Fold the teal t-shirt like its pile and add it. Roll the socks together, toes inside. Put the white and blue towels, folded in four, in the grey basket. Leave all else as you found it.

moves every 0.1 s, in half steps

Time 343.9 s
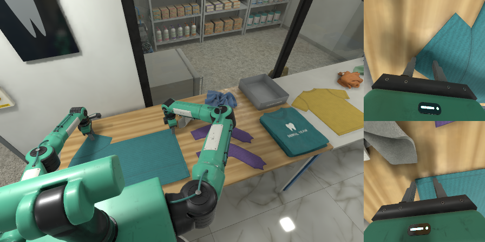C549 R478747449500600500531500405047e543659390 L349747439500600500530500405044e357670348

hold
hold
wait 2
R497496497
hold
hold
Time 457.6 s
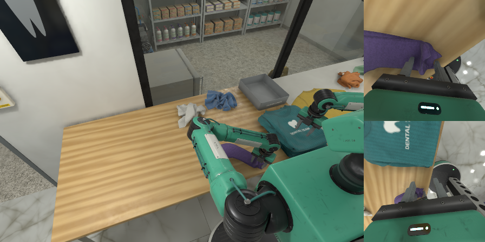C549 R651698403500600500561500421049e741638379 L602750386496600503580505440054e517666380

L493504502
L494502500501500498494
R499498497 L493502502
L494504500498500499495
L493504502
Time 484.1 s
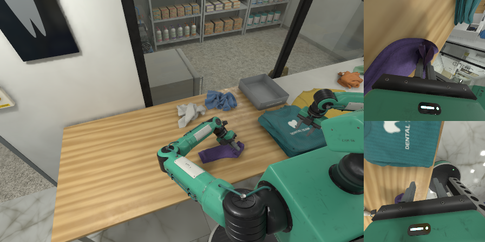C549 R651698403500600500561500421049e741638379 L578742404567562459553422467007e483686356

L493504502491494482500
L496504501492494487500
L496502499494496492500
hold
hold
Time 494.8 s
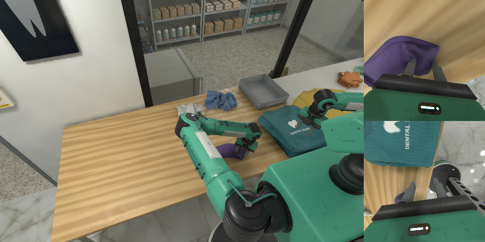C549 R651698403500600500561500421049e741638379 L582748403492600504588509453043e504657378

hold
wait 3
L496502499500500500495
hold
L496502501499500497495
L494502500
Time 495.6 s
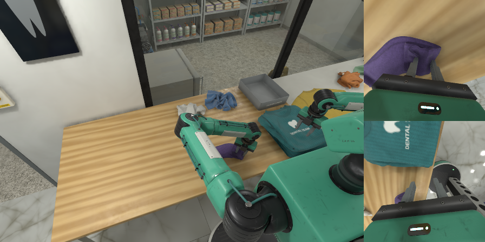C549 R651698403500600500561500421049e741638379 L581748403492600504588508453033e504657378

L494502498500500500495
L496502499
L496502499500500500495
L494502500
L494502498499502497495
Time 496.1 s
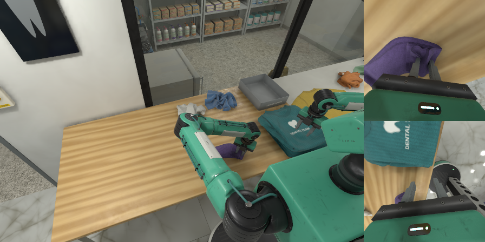C549 R651698403500600500561500421049e741638379 L580748404492600504588509453019e503657378

L496502501
L496502499500500500494
L496502499
L496502499501500498496
L494502500
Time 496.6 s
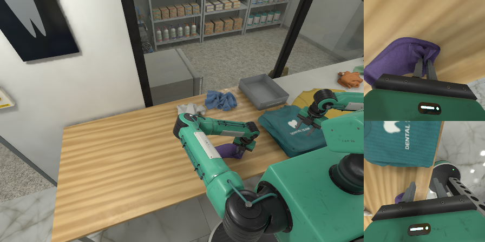C549 R651698403500600500561500421049e741638379 L579748404492600504588509453011e502657377

L494502498500500500496
L496502499
L496502499
L494502500
hold
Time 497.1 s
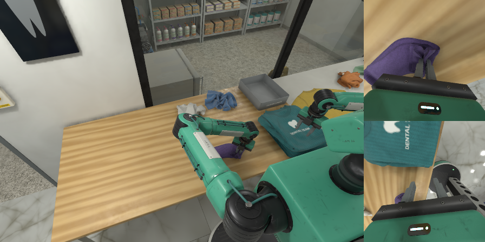C549 R651698403500600500561500421049e741638379 L578748405492600504588509453007e502657377

hold
hold
hold
L498498499497500495500
L496496499497498491500
L496492499493498487500
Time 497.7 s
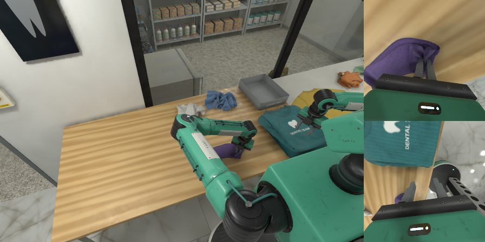C549 R651698403500600500561500421049e741638379 L578748405496600502589504454007e500657376

L496488499493496483500
L494486500491496481500
L494484500489496476500
L494486500487494475500
L494488500489494476500
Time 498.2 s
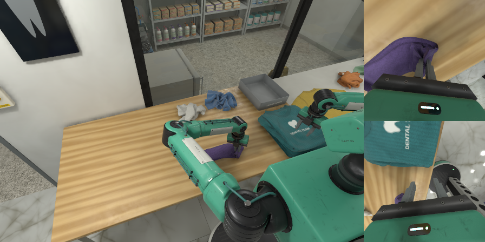C549 R651698403500600500561500421049e741638379 L577744405517598492589481458007e490660371

L491488501491494476500
L491490501491494474500
L489490503489494474500
L489490503489492474500
L487490502491492476500
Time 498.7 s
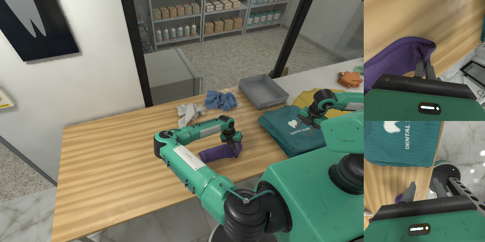C549 R651698403500600500561500421049e741638379 L574742406540590485584457467007e480667363

L487492500491494476500e477522474
L487492502491494474500
L489492503491492474500
L487494502491492474500
L489496503491492474500
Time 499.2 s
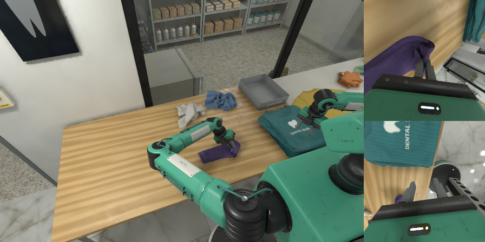C549 R651698403500600500561500421049e741639379 L571740407559578481574438476007e474675354

L489500503493492475500
L487502500493494475500
L487504500493494475500
L489506501493492475500
L489506501495494477500
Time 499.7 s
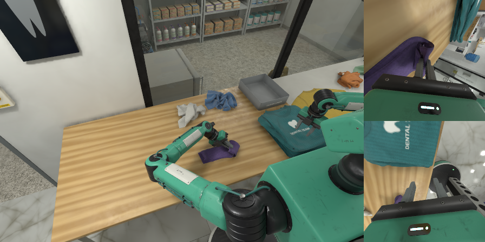C549 R651698403500600500561500421049e741639379 L569741408577560481559420485007e472685346

L489504501494494479500
L493504502497496484500
L496502501497498489500
L498500499
hold
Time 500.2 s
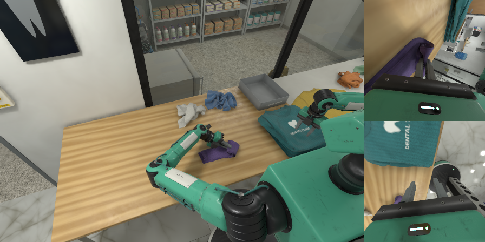C549 R651698403500600500561500421049e741639379 L567742409585549481548413490007e473691343

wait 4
L501500496
hold
hold
L499498497
L499498497500500500505
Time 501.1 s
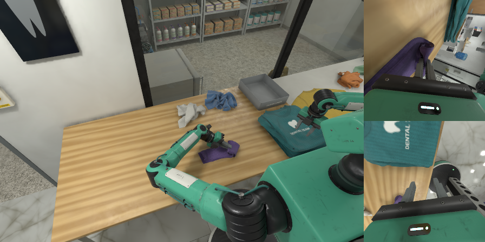C549 R651698403500600500561500421049e741639379 L567743409585549481548413490009e473691343

L499496497
L499494497500500500504
L499492497
L499494497500500500509e499492504
L498494499
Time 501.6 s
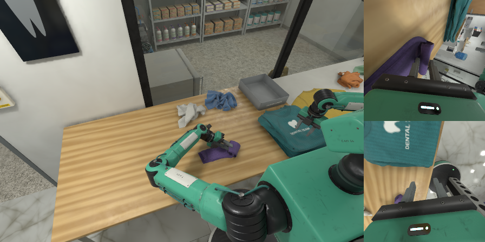C549 R651698403500600500561500421049e741638379 L567742409585550481548413490025e472690343

L498492499
L492490499
L480488502
L471486506
L465482506
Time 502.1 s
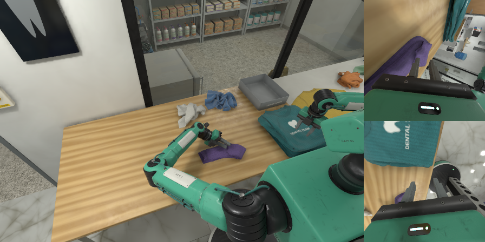C549 R651698403500600500561500421049e741638379 L562739410585549481548413490025e471688342

L470478503501500503500
L479478502503500509505
L490480499505500516500
L497482497505502525506
L503484497506502527500e493452523
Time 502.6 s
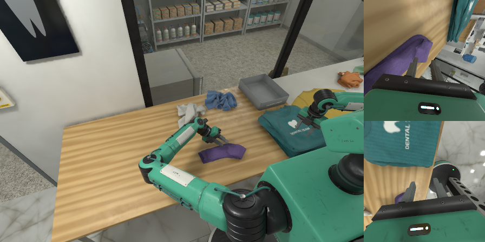C549 R651698403500600500561500421049e741638379 L559734411577562483560421486034e467681343

L508484496508502528503
L506484494507502530500
L508484494507502530504
L510488495506502527500
L510492495506502527504
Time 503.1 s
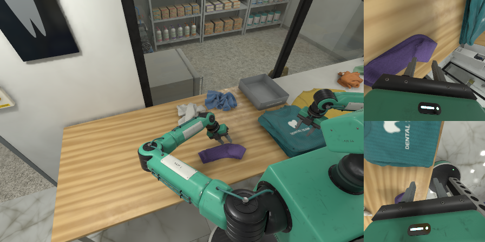C549 R651698403500600500561500421049e741638379 L561731410557581486579441481045e467668350

L510494495506502527500
L511496493508502528503
L511500493508502528500
L511502493506500527503e528464536
L513502493506500527500
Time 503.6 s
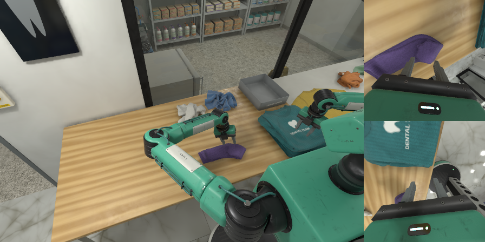C549 R651698403500600500561500421049e741639379 L564731409536593491590463477051e472659358

L513500493508500528503
L515502492507500530500
L517502493507500530500
L519502493506500527500
L519500493506500527504
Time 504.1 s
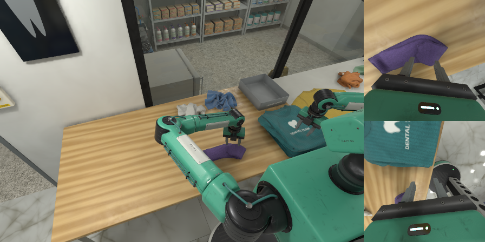C549 R651698403500600500561500421049e741639379 L569732408508600498597492476058e483651368

L517502493507500525500
L515502492506500521500
L511500493504500514500
L506500495503500509500
L503500497
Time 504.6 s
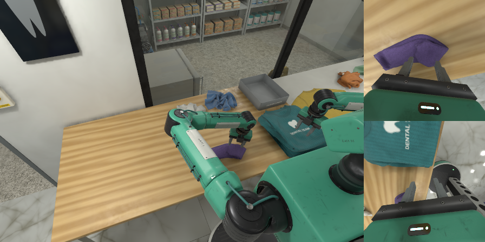C549 R651698403500600500561500421049e741639379 L572732407492600503597508476058e494648374

L501498498499500502500
L499498497
hold
L501498496500502500500
L506500495502504501500
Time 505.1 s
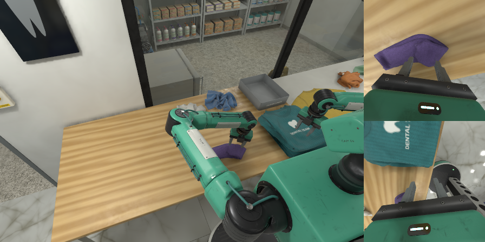C549 R651698403500600500561500421049e741639379 L572732407491600502596509475058e495647375

L511502493501506503497
L519504487501510504500e524494512
L524506484503514505497
L528510486504516508500
L528514486504518508497
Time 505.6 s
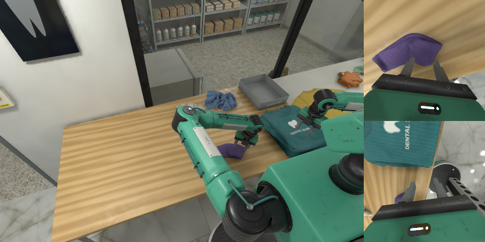C549 R651698403500600500561500421049e741638379 L579735404487599506592515464049e501647378

L523516486504520508500
L518518489504520508497
L513520492504518508500
L506522495504516508500
L501524496503510505500
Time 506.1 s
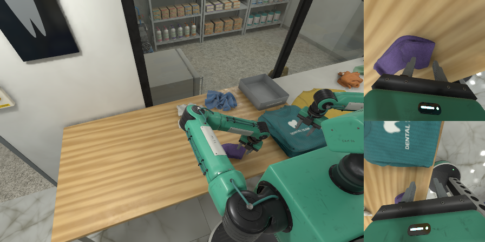C549 R651698403500600500561500421049e741638379 L583741402481597512584522450046e509649381

L499526497
L499526497
L496526499
L496520499
L496514499
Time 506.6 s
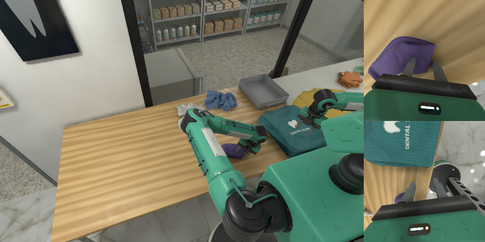C549 R651698403500600500561500421049e741638379 L582747402481597512583523450046e511653381

hold
hold
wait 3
L499500497
L499502497
L498504499
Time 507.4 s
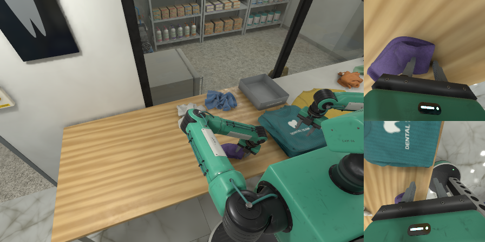C549 R651698403500600500561500421049e741638379 L582748403481597512583523450046e511654381

L498504499
hold
L499502497
L498502499
hold
hold
L497502497
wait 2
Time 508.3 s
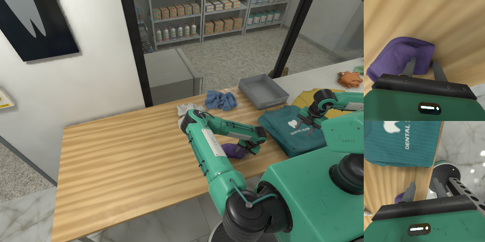C549 R651698403500600500561500421049e741638379 L582749403481597512583523450046e511655381

hold
L496502499500502500495
L496502501
L494502500500500500492
L494502500
L496502501500500500495
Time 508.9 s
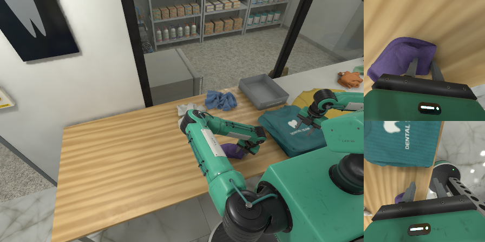C549 R651698403500600500561500421049e741638379 L581749403481597512583523449035e510655380

L494500500
L494502498498500499494
L494502500
L496502501501500498495
L496502501
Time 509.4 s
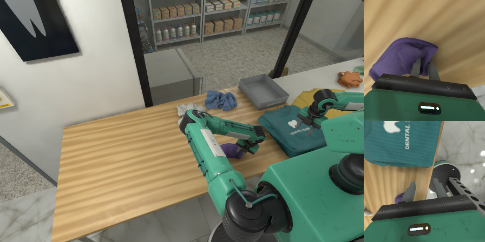C549 R651698403500600500561500421049e741638379 L580749404481597512583523449020e509654380

L494502498500500500494
L494502500
L494502500498500499495
L494502500
L494502500501500498497
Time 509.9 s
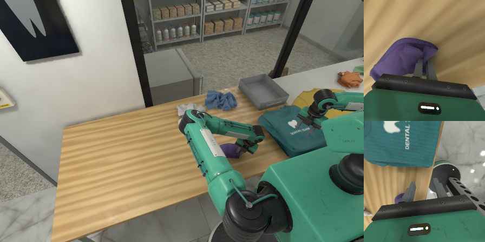C549 R651698403500600500561500421049e741638379 L579749404481597512583523449010e509654380

L494502500
L493502502
L493502502
hold
L496500499
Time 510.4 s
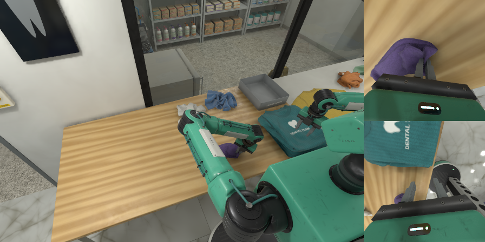C549 R651698403500600500561500421049e741638379 L578748405481597512583523449007e508654380

hold
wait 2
L499498497499500497500
L498496499496498492500
L498494499493496487500
L496492499490496484500
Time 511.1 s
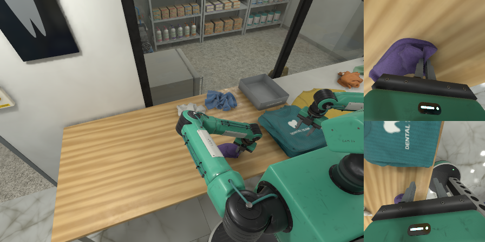C549 R651698403500600500561500421049e741638379 L578748405486599509585517450006e504654379

L496488499489496482500
L496486501488494477500
L496486499486494477500
L494486498486496477500
L494488500489496476500
